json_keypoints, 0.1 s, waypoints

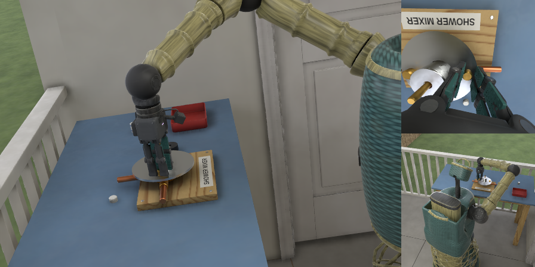R 691 112 85, 0 0 -100, -3 100 0, 23. Base. Camera 163 1272 702, 30 -87 -39, -95 -27 -15
{"arm": {"points": [691.6, 112.2, 204.8, 692.0, 91.0, 84.8, 690.9, 133.8, 84.8]}, "base": [0.0, 0.0, 0.000]}

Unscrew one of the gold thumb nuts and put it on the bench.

{"arm": {"points": [691.0, 112.4, 205.2, 674.5, 98.9, 85.2, 707.4, 126.4, 85.3]}}
